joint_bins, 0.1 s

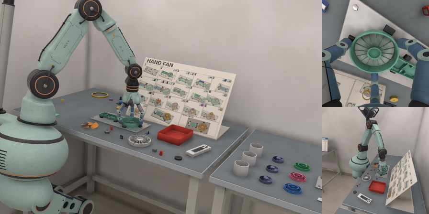R joints 35 17 121 11 33 -133, 313 -232 33, 0 -1 -100, 1 100 -1, 98, tips 0 -59 147, 49 26 147, -50 26 147. Torso joints 168. Base. Camera -1092 -1137 646, 84 44 -30, 49 -87 9

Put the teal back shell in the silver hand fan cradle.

128 128 128 128 128 128 187 128 128 128 128 128 128 128 128 128 128 128 128 128
